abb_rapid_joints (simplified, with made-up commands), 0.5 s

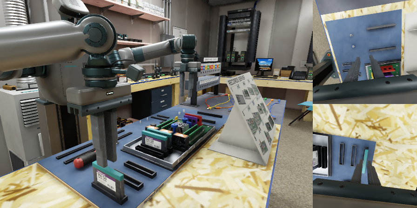R joints 91 39 -82 88 -90 98 -134, 671 -255 104, 0 0 -100, 6 -100 0, 16. L joints 118 61 -111 116 103 -88 -34, 517 355 139, 0 0 -100, 100 6 0, 33. Torso joints 628. Camera 993 -475 325, -61 75 -24, 78 63 0
T_ROB_R: MoveAbsJ [91.0,39.3,-81.9,88.3,-89.9,98.4,-134.4], v10, fine, tool0;
T_ROB_R: g_MoveTo 16.1;
T_ROB_L: MoveAbsJ [118.2,61.3,-110.8,116.1,103.4,-88.0,-34.4], v10, fine, tool0;
T_ROB_L: g_MoveTo 33.1;
Set_torso [628.5];

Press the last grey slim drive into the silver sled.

T_ROB_R: MoveAbsJ [88.1,39.8,-82.7,89.4,-91.8,95.7,-134.1], v80, fine, tool0;
T_ROB_L: MoveAbsJ [118.2,61.4,-110.8,116.1,103.4,-88.0,-34.4], v10, fine, tool0;
